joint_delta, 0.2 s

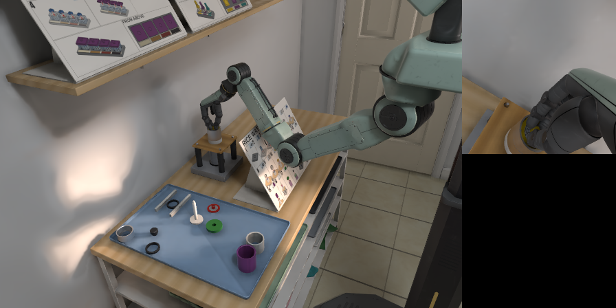R joints 9 47 90 7 -101 -8, 778 -62 215, 0 0 -100, 100 5 0, 3, tips 19 45 149, 31 65 150, 8 70 151, -13 51 69. Torso joints 555. Base. Camera -70 902 877, 53 -66 -53, -80 -59 -6

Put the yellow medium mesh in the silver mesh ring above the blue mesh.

R500496499500504499497t499507498i499499499m500494498r500500500 B500500500
